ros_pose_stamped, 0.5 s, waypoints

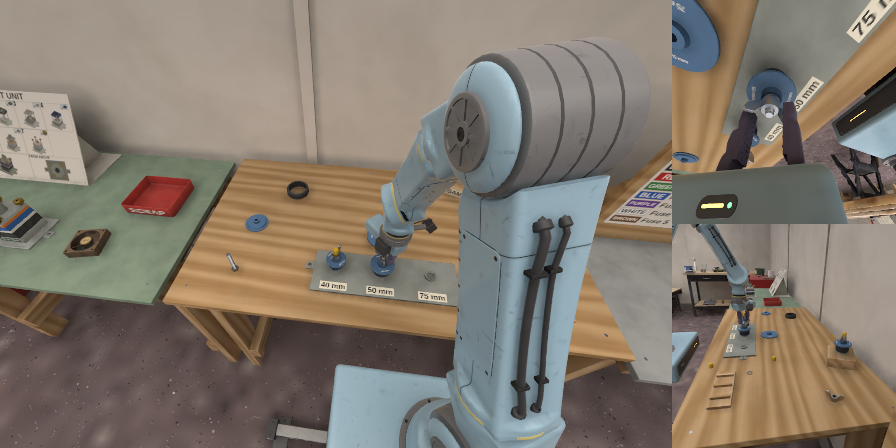R 409 112 86, -1 0 -100, -75 -66 1, 32. Base. Camera 17 194 653, 65 8 -76, 12 -99 0
pose: {position: {x: 0.4092, y: 0.1123, z: 0.0859}, orientation: {x: 0.911, y: -0.413, z: -0.005, w: 0.001}}
gripper: {position: 0.0320}
base: {forward: 0.0000, left: 0.0000, turn_left: 0.000}

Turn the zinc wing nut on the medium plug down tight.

pose: {position: {x: 0.4059, y: 0.1246, z: 0.0860}, orientation: {x: 0.667, y: -0.745, z: -0.003, w: 0.002}}
base: {forward: 0.0000, left: -0.0002, turn_left: 0.000}
